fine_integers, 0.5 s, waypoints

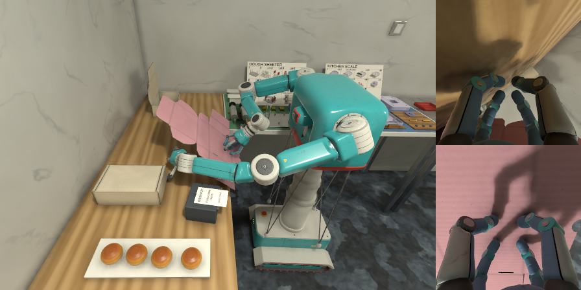R 451 -11 13, 66 3 -75, -57 67 -48, 41, tips 0 -28 123, 26 0 122, 0 26 122, -28 0 123. L 699 100 38, 38 -78 -49, 90 44 -1, 18, tips 0 15 123, 15 0 123, 0 -16 123, -15 0 123. Base. Camera 500 903 692, 1 -81 -59, -100 -3 3
45075,-1146,1296,-10052,22308,-3425,4055,0,-2798,12347,2594,0,12242,0,2598,12242,-2758,0,12308,69936,9990,3768,11342,18393,-6700,1786,0,1531,12318,1547,0,12275,0,-1594,12330,-1548,0,12275,0,0,0

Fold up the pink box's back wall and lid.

46875,-1096,2096,-10064,22435,-3499,4833,0,-2801,12246,3234,0,12424,0,3324,12424,-2784,0,12318,70061,10131,3663,11435,18402,-6630,1770,0,1526,12320,1571,0,12288,0,-1615,12326,-1571,0,12287,2,3,-3
